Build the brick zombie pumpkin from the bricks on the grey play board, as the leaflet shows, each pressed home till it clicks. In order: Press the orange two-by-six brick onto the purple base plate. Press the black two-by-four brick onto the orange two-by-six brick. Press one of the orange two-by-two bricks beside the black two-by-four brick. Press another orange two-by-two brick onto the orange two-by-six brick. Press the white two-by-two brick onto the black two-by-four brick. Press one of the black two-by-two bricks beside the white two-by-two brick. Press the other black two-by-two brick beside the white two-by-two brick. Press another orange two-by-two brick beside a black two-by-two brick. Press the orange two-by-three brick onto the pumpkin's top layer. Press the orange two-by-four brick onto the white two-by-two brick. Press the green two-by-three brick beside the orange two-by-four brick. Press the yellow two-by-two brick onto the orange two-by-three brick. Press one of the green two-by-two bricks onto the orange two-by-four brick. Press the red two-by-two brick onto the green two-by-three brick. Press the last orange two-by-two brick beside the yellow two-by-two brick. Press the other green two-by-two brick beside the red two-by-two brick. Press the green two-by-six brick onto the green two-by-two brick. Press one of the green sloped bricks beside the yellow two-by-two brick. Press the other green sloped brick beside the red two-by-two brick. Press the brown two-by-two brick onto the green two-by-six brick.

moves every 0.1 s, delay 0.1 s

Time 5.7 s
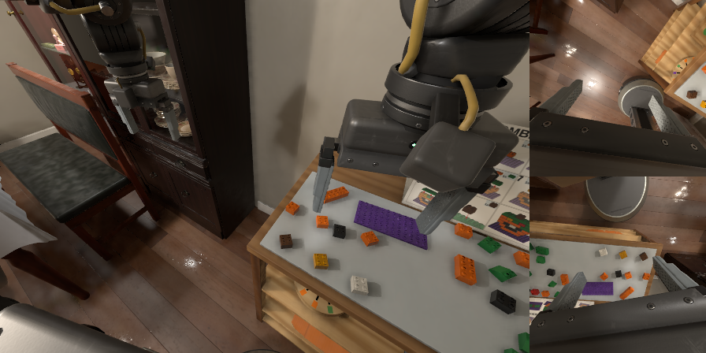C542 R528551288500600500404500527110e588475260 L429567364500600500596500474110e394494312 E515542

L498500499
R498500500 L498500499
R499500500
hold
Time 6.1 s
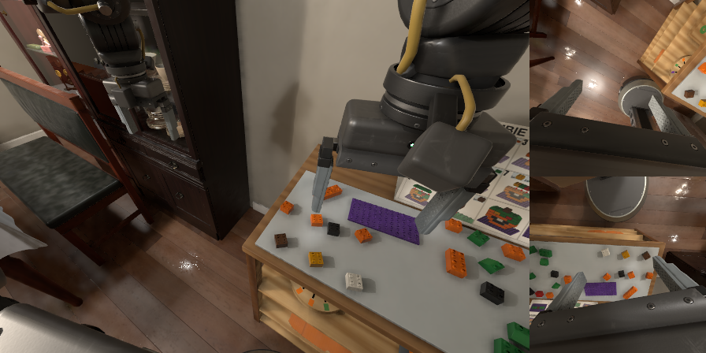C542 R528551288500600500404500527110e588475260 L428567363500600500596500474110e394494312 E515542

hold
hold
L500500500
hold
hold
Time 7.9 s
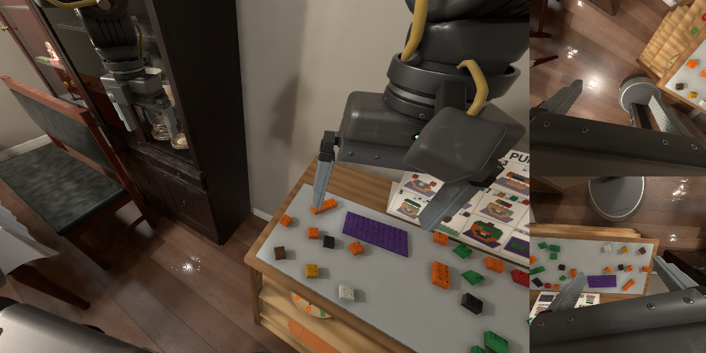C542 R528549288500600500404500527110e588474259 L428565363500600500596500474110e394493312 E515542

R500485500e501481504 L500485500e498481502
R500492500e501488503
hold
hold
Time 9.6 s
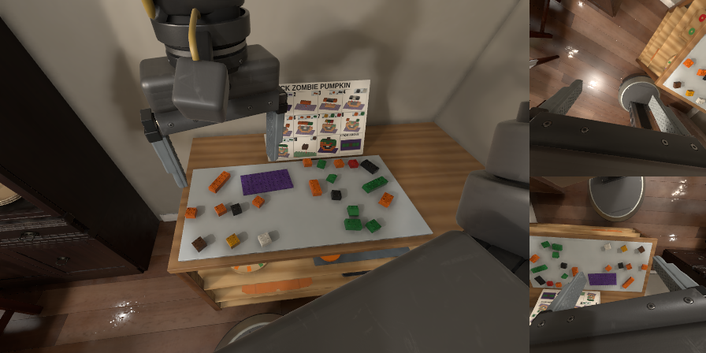C550 R481549296500600500411500455110e544472315 L356564285500600500589500545110e365492223 E473550

hold
hold
hold
hold
hold
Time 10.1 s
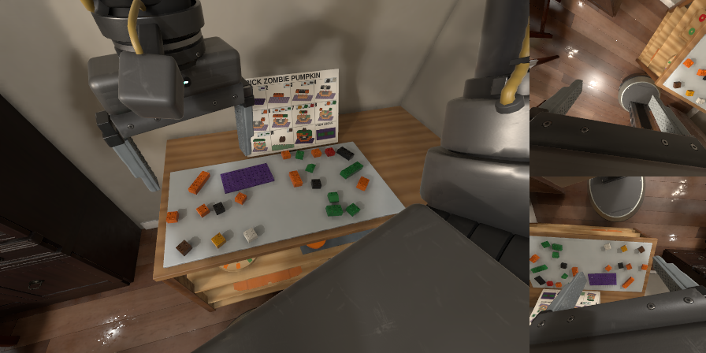C550 R477549295500600500413500451110e540472318 L354564278500600500587500550110e365492217 E470550

R498506505500502500460
R494513511500505500460
R488527522500509500460
R483539532500512500460
R479548539500513500471
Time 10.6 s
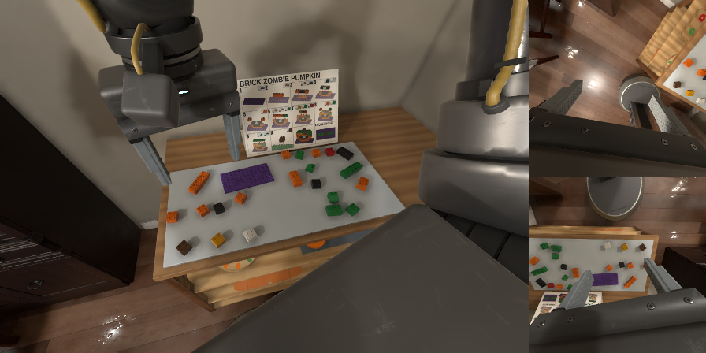C550 R473558303500600500408500460063e534477324 L354564278500600500587500550110e365492217 E470550

R477551542500513500500
R476552542500513500500
R477552542501514501500
R476552543501514501500
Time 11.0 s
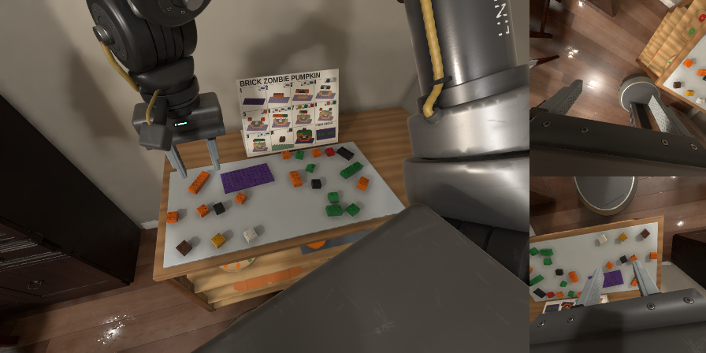C550 R464578319501600499403500477048e523490334 L354564278500600500587500550110e365492217 E470550

R477551543501514501500e475536518
R476553544501514501500e474537516
R476553543501514501500
R476553543501514501500
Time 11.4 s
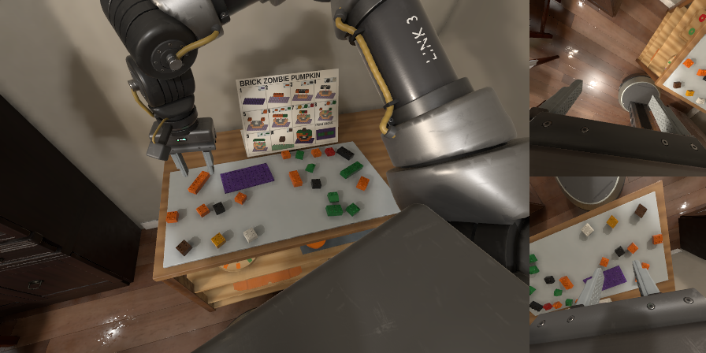C550 R457595333500600500400500493048e513504341 L354564278500600500587500550110e365491216 E470550

R476552543501514501500
R476552543501513501500
R476552543500513500500
R476553542500514500500
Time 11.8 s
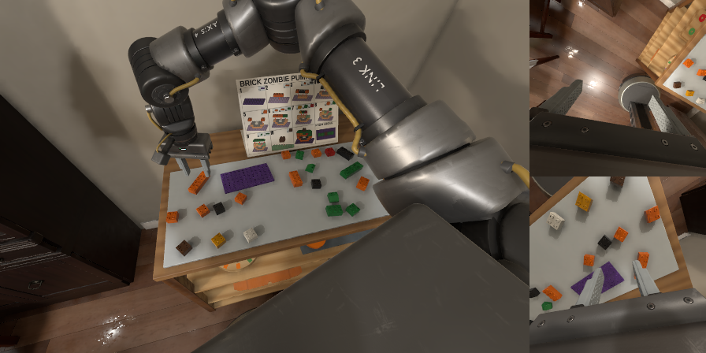C550 R448616350500600500401500511048e503522344 L354564278500600500587500550110e365492216 E470550

R476552542501514501500
R479549538501513501500
R482544533501513501500
R487534522501510501500
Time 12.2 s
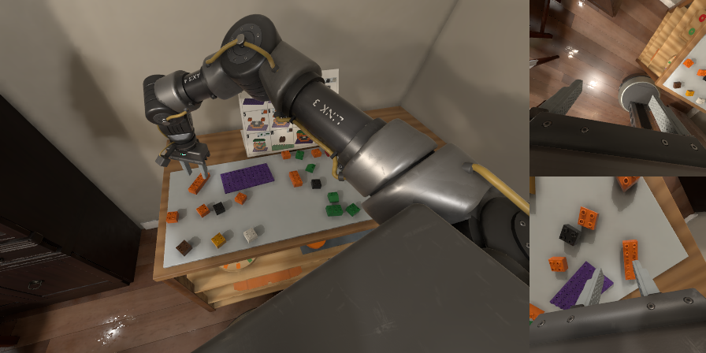C550 R440636365501600499404501530048e490543340 L354564278500600500587500550110e366492216 E470550

R492522513501507501500
R496511506
hold
hold
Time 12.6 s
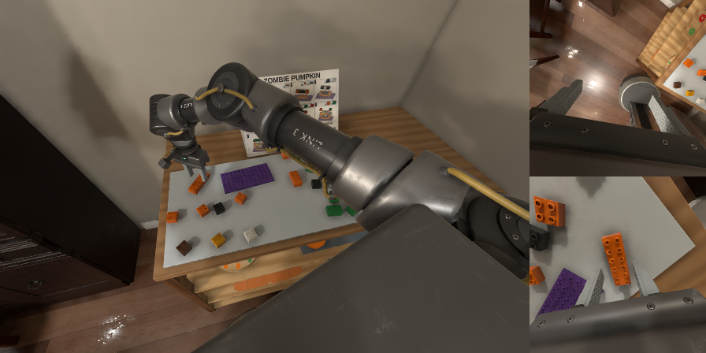C550 R437644370500600500407500537048e486550337 L354564278500600500587500550110e365492217 E470550

hold
R500508499
R500516498
R500519497
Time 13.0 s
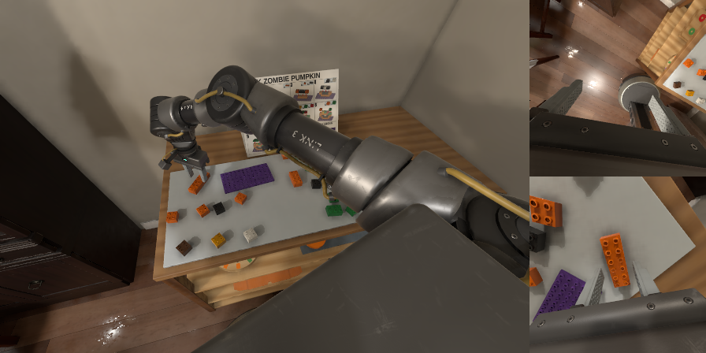C550 R437647370500600500407500537048e486553337 L354564278500600500587500550110e365492217 E470550

R500515499
R501509500
hold
hold
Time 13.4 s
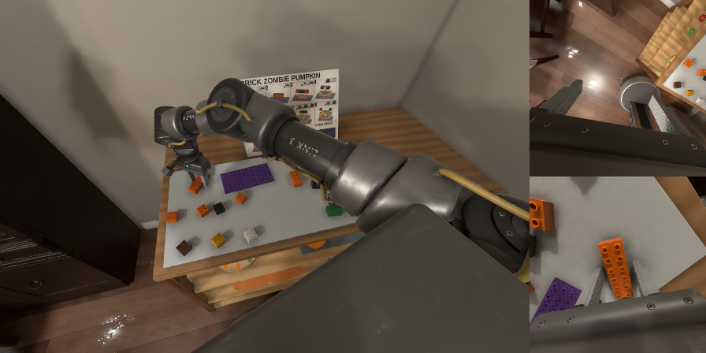C550 R437651370500600500407500537048e486556337 L354564278500600500587500550110e365492217 E470550

hold
R500500500501500500460
R500500500500500500460
R500500500500500500460
R500499500500500500460
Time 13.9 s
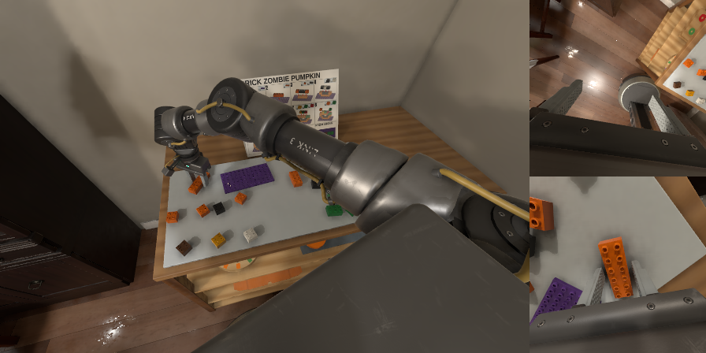C550 R437651370500600500407500537031e486556337 L354564278500600500587500550110e365492217 E470550

R500500500500500500469
hold
R500499500
R501493500
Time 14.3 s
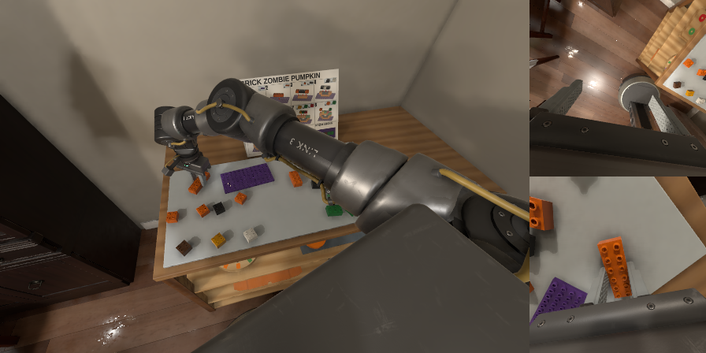C550 R437651370500600500407500537030e486556337 L354564278500600500587500550110e365492217 E470550

R505487501500501500500
R521483504500505500500
R538483506500512500500
R552486509500521500500
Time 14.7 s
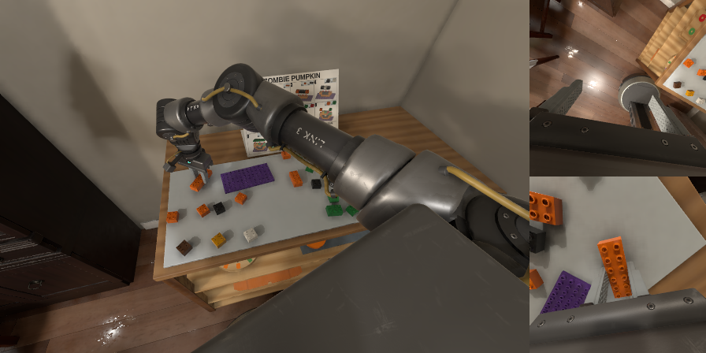C550 R446645371500600501412500547030e495548344 L354564278500600500587500550110e366492217 E470550

R557491509499529500500
R560496510499533500500 L501499500
R559497510499534500500
R555500509500534500500
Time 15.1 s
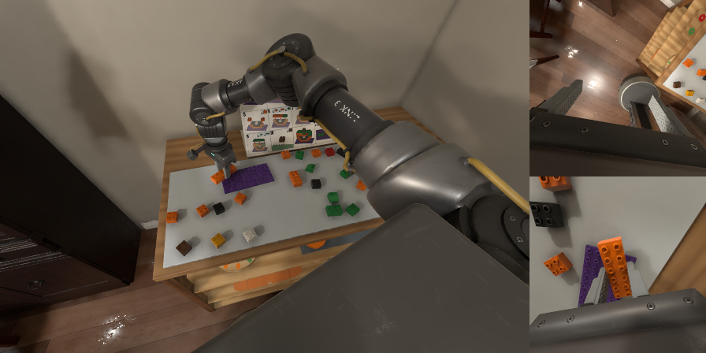C550 R469643375500600500440500580030e518544356 L354564278500600500587500550110e365492216 E470550

R549502507500533500500
R534507505500525499500
R518509503500517499500
R505507501
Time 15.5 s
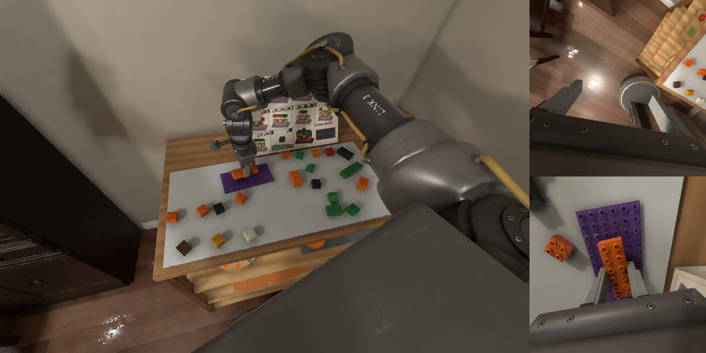C550 R480645377500600500466500594030e531546360 L354564277500600500587500550110e365492216 E470550

R501503500500503500500
hold
hold
hold
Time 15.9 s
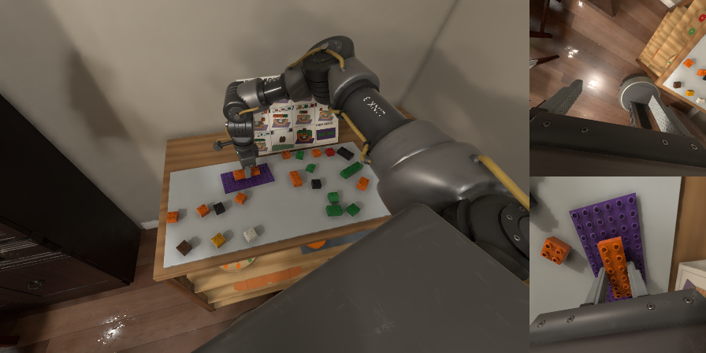C550 R481646377500600500469500595030e532547361 L354564278500600500587500550110e365492217 E470550

R500503500
R500507499
R500508499
R500507500
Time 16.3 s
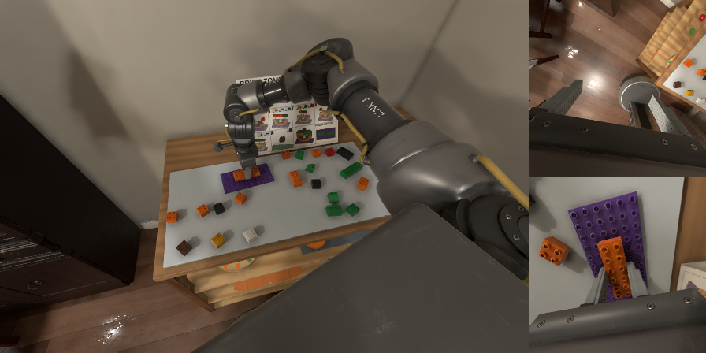C550 R481648376500600500469500595030e532548361 L354564278500600500587500550110e366492217 E470550

R500508500
R500510500
R500514500
R500518500
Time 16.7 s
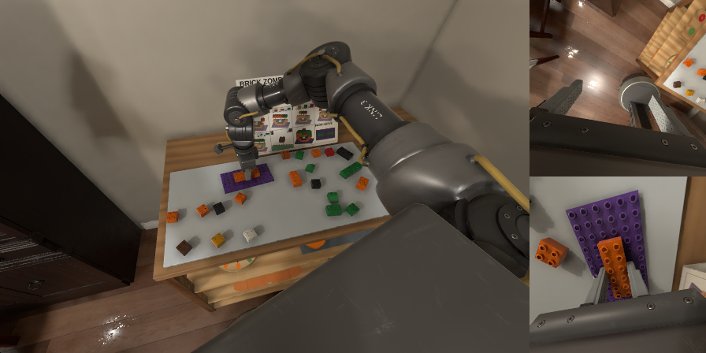C550 R480649378500600501469499595030e531550361 L354564278500600500587500550110e365492218 E470550

hold
hold
R501511500
R501506500
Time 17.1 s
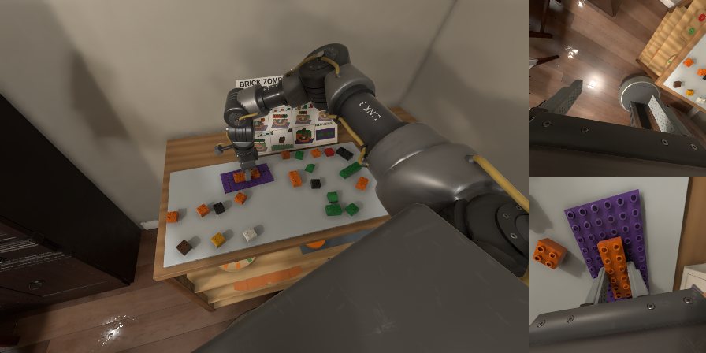C550 R480650378500600501469499595030e531550361 L354564278500600500587500550110e365492218 E470550

R501504500
R500502500
R500501500
hold
hold
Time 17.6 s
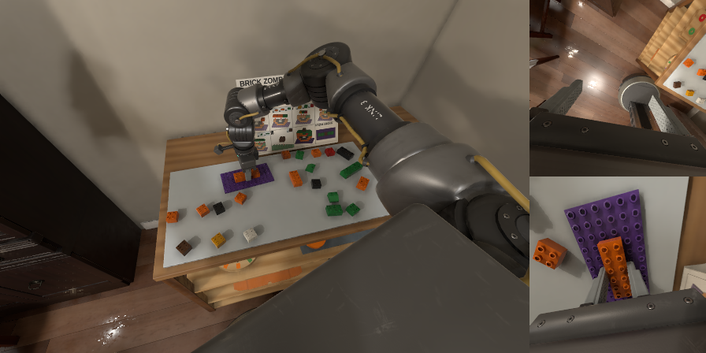C550 R481650377500600501469500595030e531550361 L354564278500600500587500550110e365492217 E470550

R500501500499500500518
hold
hold
hold
hold
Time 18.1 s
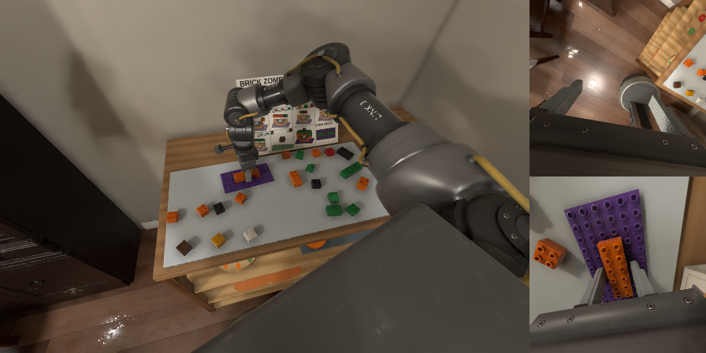C550 R481650377500600500469500595048e531550360 L354564278500600500587500550110e366491216 E470550

R500500499
R500496499
R500489500
R511481504500502500500
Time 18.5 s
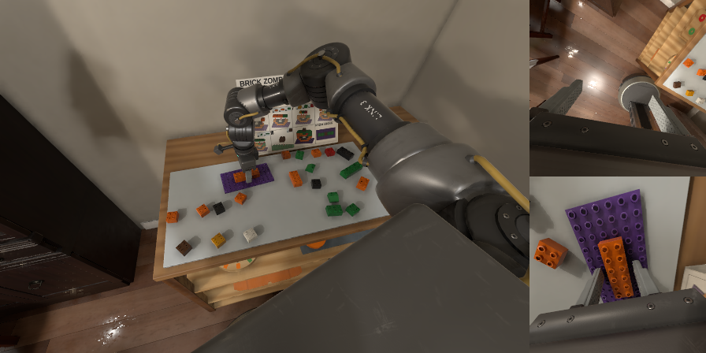C550 R481647376500600500469500595048e532549360 L354564278500600500587500550110e366492216 E470550

R529478509500505500500
R549481515501511500500
R562489519500517500500
R568496521500521500500
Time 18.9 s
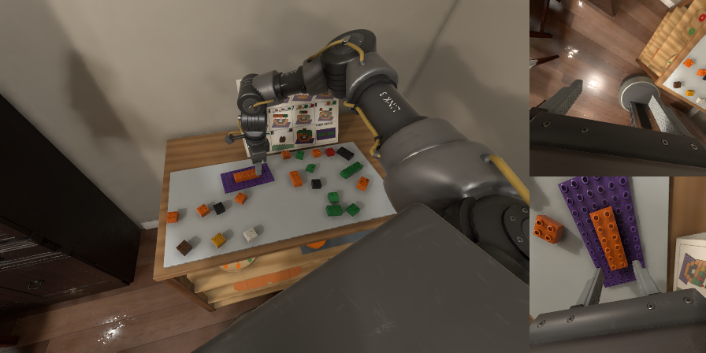C550 R500641382500600500485500599048e547544362 L354564278500600500587500550110e365492217 E470550

R568499521500523500500
R568500521500523500500
R567499521500523500500e551499492
R568499521500523500500
